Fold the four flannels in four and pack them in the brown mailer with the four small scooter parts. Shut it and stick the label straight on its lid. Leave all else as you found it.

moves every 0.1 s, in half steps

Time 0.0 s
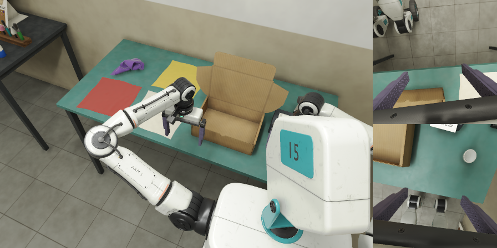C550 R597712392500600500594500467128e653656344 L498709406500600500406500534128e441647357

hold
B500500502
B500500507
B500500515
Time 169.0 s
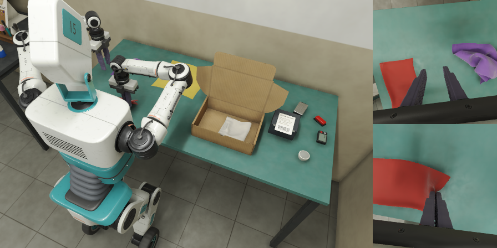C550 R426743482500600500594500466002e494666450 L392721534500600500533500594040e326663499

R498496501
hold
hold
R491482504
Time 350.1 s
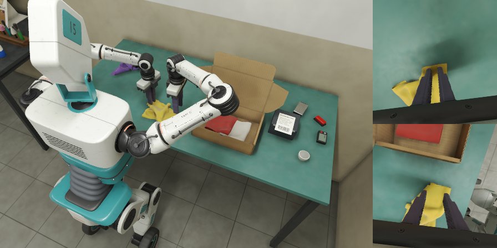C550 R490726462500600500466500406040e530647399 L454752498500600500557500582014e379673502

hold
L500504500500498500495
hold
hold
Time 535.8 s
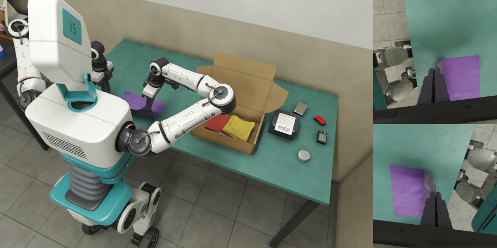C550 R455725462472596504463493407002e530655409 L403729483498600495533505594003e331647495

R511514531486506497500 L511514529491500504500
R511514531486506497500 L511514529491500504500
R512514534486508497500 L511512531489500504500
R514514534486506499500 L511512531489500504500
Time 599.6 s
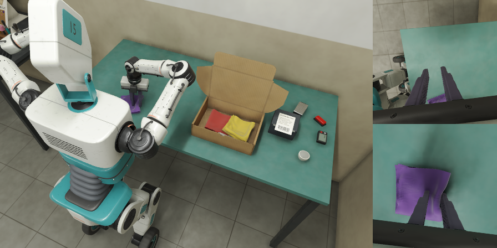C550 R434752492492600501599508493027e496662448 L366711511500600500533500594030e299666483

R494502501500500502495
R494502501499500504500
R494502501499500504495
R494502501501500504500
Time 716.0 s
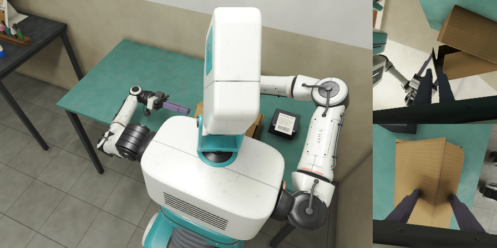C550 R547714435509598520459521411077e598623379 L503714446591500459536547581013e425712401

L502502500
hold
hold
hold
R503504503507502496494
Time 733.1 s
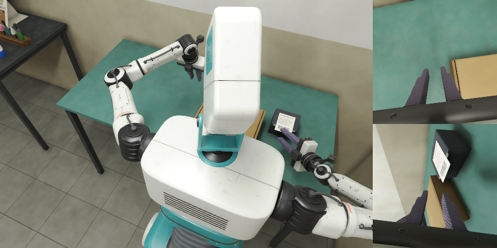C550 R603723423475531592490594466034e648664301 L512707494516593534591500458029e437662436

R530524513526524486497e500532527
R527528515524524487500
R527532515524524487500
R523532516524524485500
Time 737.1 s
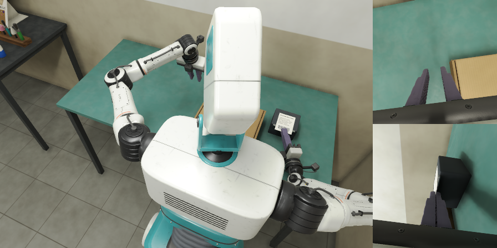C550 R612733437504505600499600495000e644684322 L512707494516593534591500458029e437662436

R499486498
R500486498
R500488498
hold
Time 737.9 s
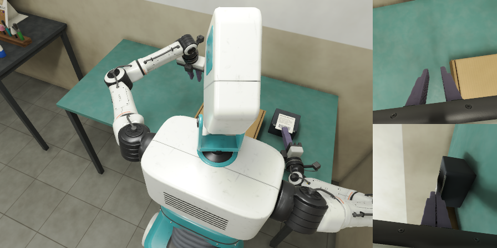C550 R611729436504505600500600495000e645682320 L512707494516593534591500458029e437662436

R487464493
R487466493
R485466492
R487466493
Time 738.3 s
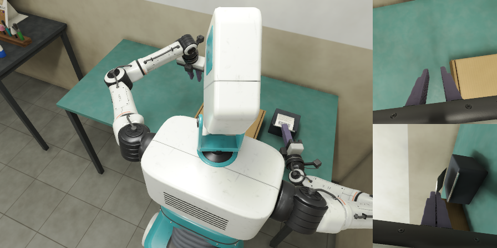C550 R608722434505506600500600494000e646679317 L512707494516593534591500458029e437662436

R487466493e505482495
R487468493
R493480496
hold
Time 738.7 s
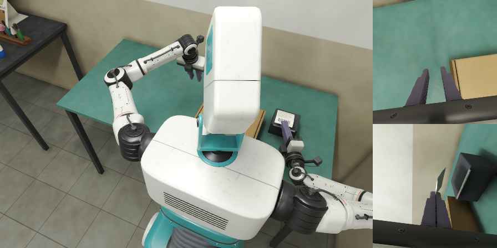C550 R606716433505505600500600495000e647676316 L512707494516593534591500458029e437662436

R500500500
hold
R494500501
R468498503
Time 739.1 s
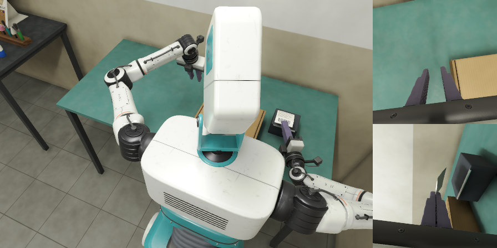C550 R606715433504505600500600495000e647676316 L512707494516593534591500458029e437662436

R441496506
R428494508502502500500
R426496509
R427498511501502502500
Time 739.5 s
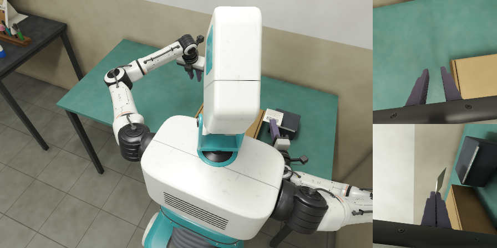C550 R592714435505504600500600496000e643683326 L512707494516593534591500458029e437662436

R426498515e473534563
R428498518e466532566
R427498522502500500500
R424502525
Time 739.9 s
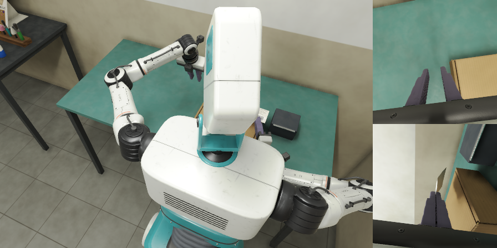C550 R575714439506503600498600497000e636690339 L512707494516593534591500458029e437662436

R419504528e445528575
R414506531e438506594
R416508531e435488600
R430512525e439486582
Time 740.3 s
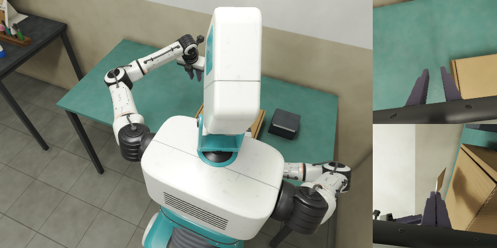C550 R557715445506503600498600497000e623693358 L512707494516593534591500458029e437662436

R448512519e451488558
R469514511e467492535
R482514506e479494520
R491518504e487500509
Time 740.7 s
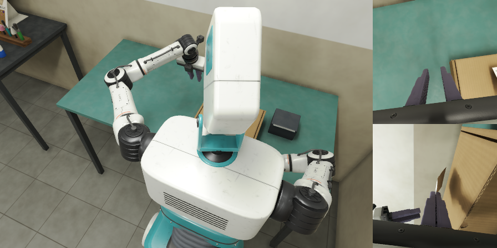C550 R549718448506503600498600497000e615691367 L512707494516593534591500458029e437662436

R495518503
R498512500
hold
hold
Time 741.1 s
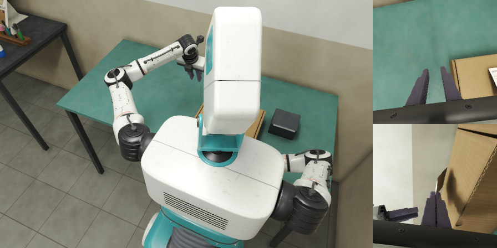C550 R548721448506503600498600497000e614692367 L512707494516593534591500458029e437662436

hold
R500504500 L537502476
R500510500500498500500 L573506452
R500512500 L587508445
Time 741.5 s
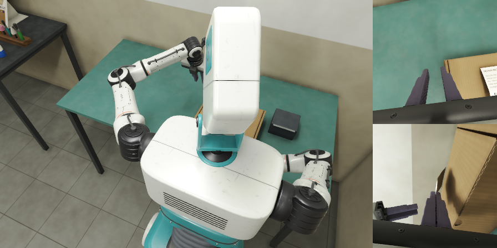C550 R548722448505503600498600497000e614692367 L519707489516593534591500458029e441662438

R500512500498500501500 L580510449
R498510500496500501500 L573512454e553496511
R500510500493500502500 L568516457e550498508
R500508498491500504500 L563516460e548506505
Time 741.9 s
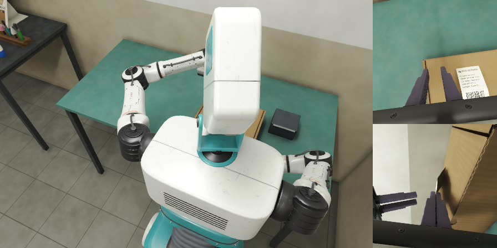C550 R548724448505506600497600494000e614693367 L536710479516593534591500458029e453662440

R499508498491500504500 L558518464
R500508500491500504500 L552518471
R500506500490500506500 L545520476
R500504500490500506500 L540524479
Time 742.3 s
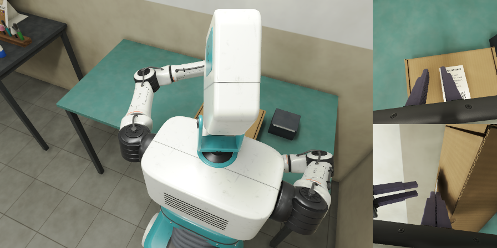C550 R548726448505514599493599487000e615693367 L547714472516593534591500458029e463665441

R500504500491500504500 L537526482
L532530485
L530534487
L523538489
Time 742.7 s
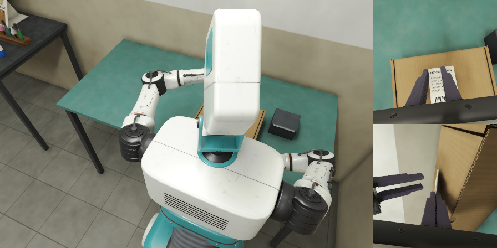C550 R548726448505518598492598483000e615692367 L555721468516593534591500458029e470668440

L518536492
L512524495
hold
hold
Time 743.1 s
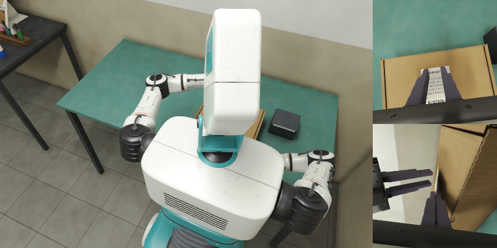C550 R548726448505518598492598483000e615692367 L557726467516593534591500458029e472670439

hold
hold
hold
L498498501
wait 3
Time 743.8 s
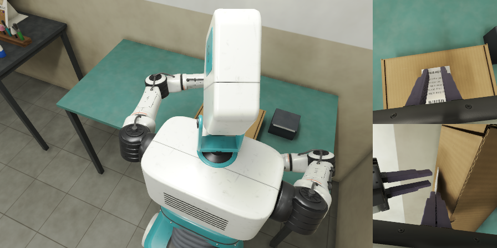C550 R548726448504518598492598483000e615692367 L557725467516593534591500458029e472670439

L500508500
L500516500
L500520500
L500518500
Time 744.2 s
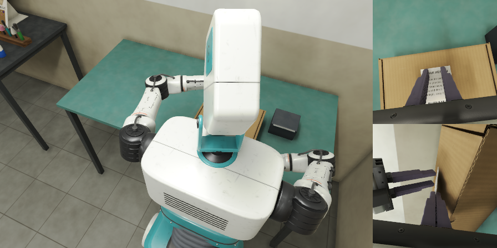C550 R548726448504518598492598483000e615692367 L557729467516593534591500458029e472671439

L500514500
L500508500
L500506498
L500506500
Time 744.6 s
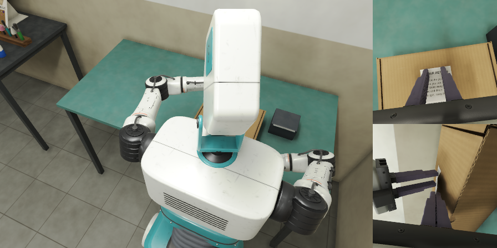C550 R548726448505518598492598483000e615692367 L557730467516593534591500458029e472672439

hold
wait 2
R500498500500500500513
R500496500
Re499490504
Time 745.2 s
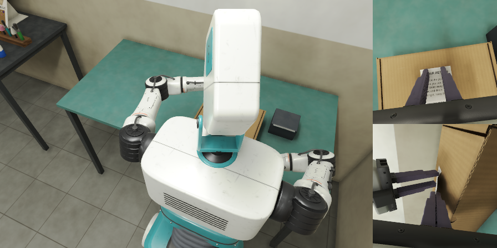C550 R548726448505518598492598483000e616692367 L557730467516593534591500458029e472672439

R499498498e498484508
R496498489e498484510
R495500478e498492508
R495498470e502498500
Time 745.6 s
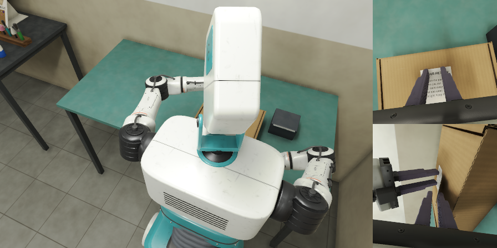C550 R547726445504518598492598483013e615689369 L557730467516593534591500458029e472672439

R501498471e505502497
R502500474500500500500
R504500474500500500505
R506500473500496500500
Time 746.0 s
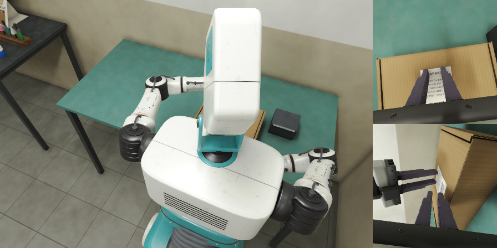C550 R548725439504518598492598483013e616689367 L557730467516593534591500458029e472672439

R513500470500492500510
R524498467500492500500
R534498463500492500515
R542496461500490500500
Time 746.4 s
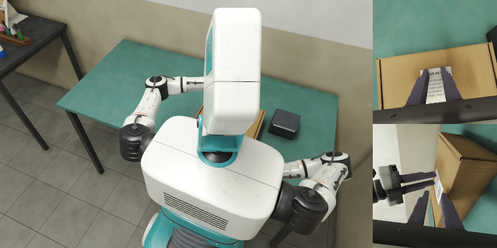C550 R554725431497518598493598482029e624686362 L557730467516593534591500458029e472672439

R553496457500490500505
R562496455500490500500
R567496452500492500506
R574496450500492500500
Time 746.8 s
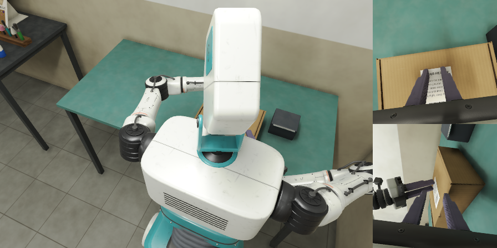C550 R568724420490518598494598481040e638678347 L557730467516593534591500458029e472672439

R573498452500492500500e555466371
R546498470e534486401
R517500490500498500500e509496463
R500500502e500500498
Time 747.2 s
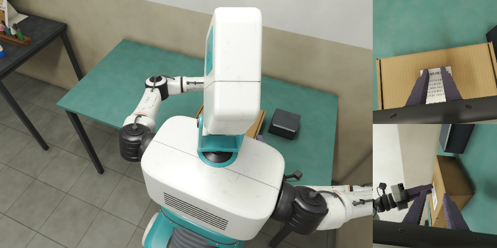C550 R576723415487518597495598481040e646673328 L557730467516593534591500458029e472672439

Re500500502
hold
hold
hold
R501500502
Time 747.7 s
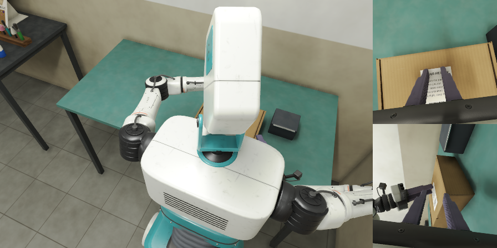C550 R576723415487518597495598481040e646673329 L557730467516593534591500458029e472672439

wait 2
R502502500
hold
L500500500
R500500500 L500492500
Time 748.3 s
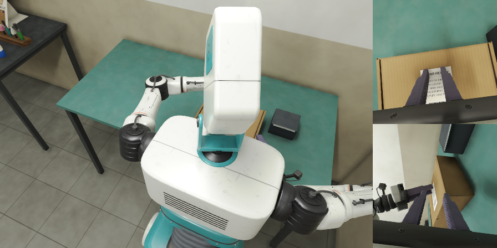C550 R576724415487518597495598481040e646673329 L557730467516593534591500458029e472672439

L499484498
L496482491
L491488479
L484496465
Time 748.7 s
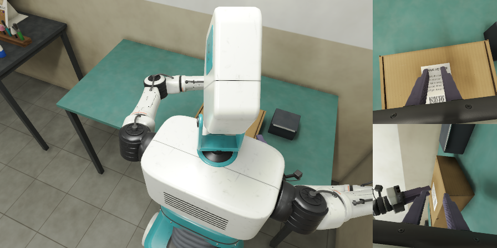C550 R576724415487518597495598481040e646673328 L556727464516593534591500458029e470671439

L482504463
L486512472
L493516486
L498516493
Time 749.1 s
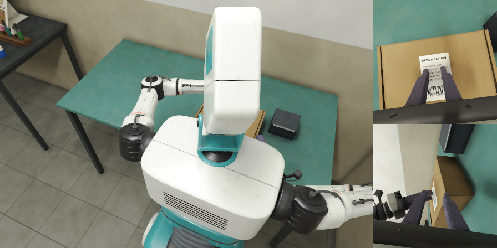C550 R576723415487518597495598481040e646673328 L553730459516593534591500458029e468673439

L500510498
L500506500
L500504500
L500504500
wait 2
L500494500
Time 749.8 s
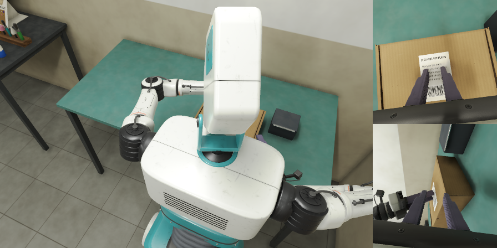C550 R576723415487518597495598481040e646673329 L553731459516593534591500458029e468673439

L500486500
L498482493
L494484484
L487492470
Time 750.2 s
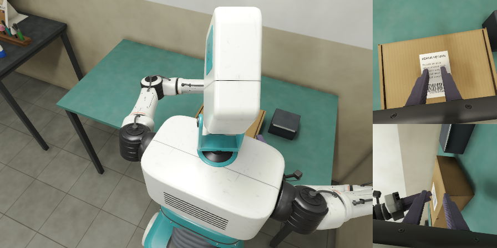C550 R576724415487518597495598481040e646673329 L552727457516593534591500458029e467672439

L481500460
L482510465
L489514477
L496516489
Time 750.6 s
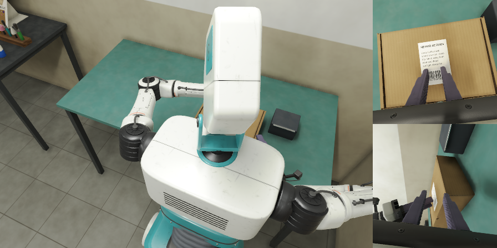C550 R576723415487518597495598481040e646673328 L549729450516593534591500458029e464673439

L499514498
L500510500
L500506500
L500504500
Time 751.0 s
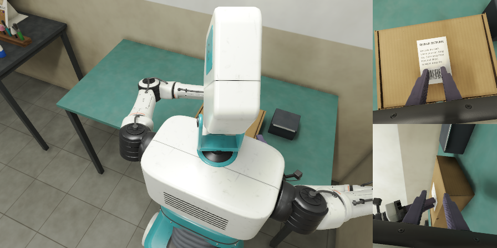C550 R576723415487518597495598481040e646673328 L549731449516593534591500458029e464674439

hold
hold
R507496496500500500506 L500486500
R513492489500500500513e508494467 L500468500
R516490485e508494459 L502458500
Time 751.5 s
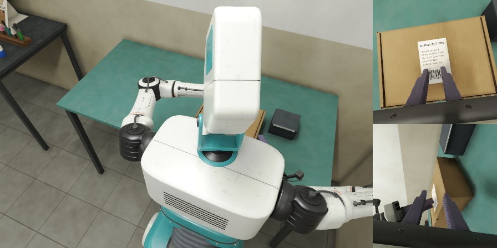C550 R577723414487518597495598481040e647672325 L549728450516593534591500458029e465673439

R516490485502500500520e508494459 L500460500500500500510
R518490486e505492460 L493464502
R518490486500500500507e504492456 L485466505500500500519
R515490487e503494453 L471466508
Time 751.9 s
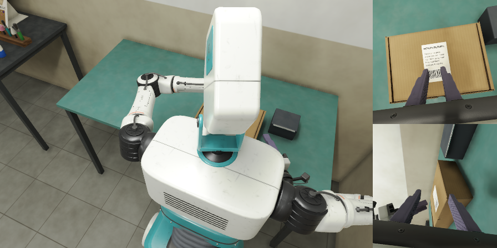C550 R581721411487518598495598481067e648671316 L548719450516593534591500458029e464669440

R515490487500500500507 L457468508500500502527
R516490485 L446468512
R516492485500500500506 L437470516498500500509
R516490485e496492456 L428472518
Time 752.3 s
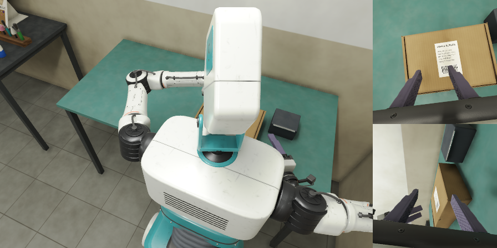C550 R585718408487518598495598481080e648668308 L536712452516593534591500458065e453666440

R515490487500500500507 L423472521500500500509
R518492486 L419472520
R517490488500500500507 L417474521500500502509
R515490487 L419476522
